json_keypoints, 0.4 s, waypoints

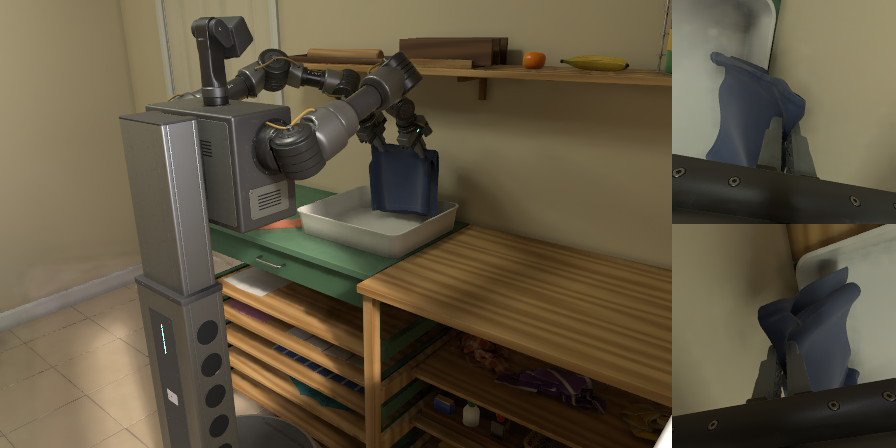R 770 -106 269, 61 0 -79, -79 0 -61, 7. L 770 63 268, 61 0 -79, 79 0 61, 7. Base. Camera -795 -1186 704, 68 65 -34, 68 -73 -4
{"right": {"points": [696.8, -105.4, 363.6, 780.9, -105.9, 277.0, 759.4, -106.0, 260.3]}, "left": {"points": [696.8, 62.9, 363.4, 780.8, 63.4, 276.7, 759.6, 63.3, 260.3]}, "base": [0.0, 0.0, 0.000]}

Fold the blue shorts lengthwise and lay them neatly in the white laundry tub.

{"right": {"points": [696.8, -106.7, 362.2, 780.9, -106.7, 275.7, 761.7, -106.7, 260.5]}, "left": {"points": [697.0, 62.3, 361.8, 781.0, 62.7, 275.3, 761.4, 62.6, 259.9]}, "base": [0.2, 0.0, 0.000]}
